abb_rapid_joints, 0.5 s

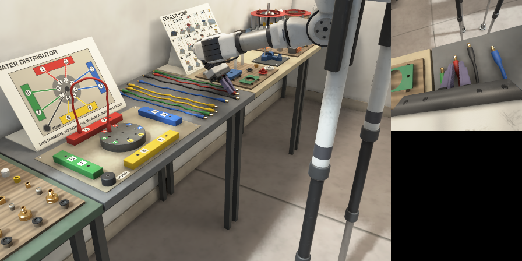R joints -25 73 99 64 -114 -104 -52, 693 -118 17, -69 -13 -71, -19 98 0, 12. Torso joints 682. Base. Camera -303 1047 641, 64 -61 -47, -70 -72 -2
MoveAbsJ [-25.4,73.5,98.8,64.3,-113.5,-103.5,-52.1], vmax, fine, tool0;
g_MoveTo 12.4;
Set_torso [682.1];
Set_base [0.0,0.0,0.0];

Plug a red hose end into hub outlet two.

MoveAbsJ [-28.4,84.0,98.3,79.2,-110.7,-103.6,-63.7], vmax, fine, tool0;
g_MoveTo 0.0;
Set_base [0.1,0.0,0.0];
